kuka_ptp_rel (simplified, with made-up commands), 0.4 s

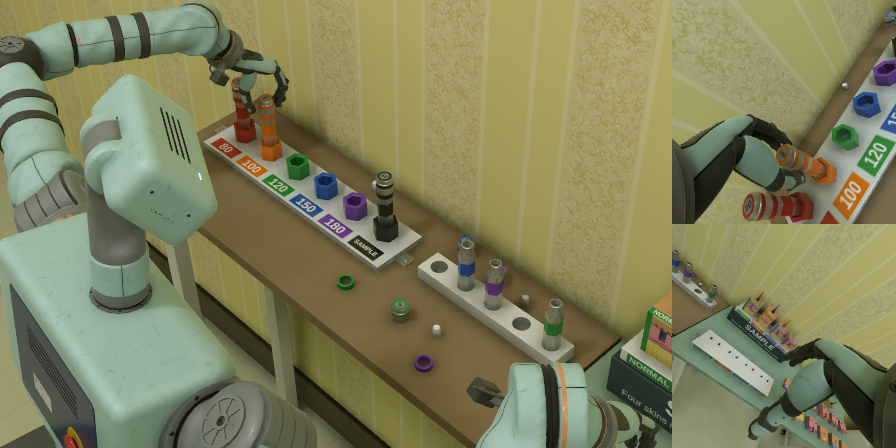R joints 130 134 -84 118 139 -107 47, 317 -470 329, 0 0 -100, 100 0 0, 81, tips 13 -10 103, 18 89 104, 3 90 105. L joints 39 100 -36 96 110 -54 21, 508 482 122, -1 0 -100, -99 10 1, 32, tips 13 -17 105, 20 -62 105, 5 -62 105. Torso joints 225. Base. Camera -212 -875 1237, 39 63 -67, 82 -57 -5

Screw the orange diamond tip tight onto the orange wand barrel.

L: PTP_REL {A1 10.40, A2 -5.67, A3 -5.52, A4 7.69, A5 -20.56, A6 -31.57, A7 70.06}
L: GRIP(32.5)
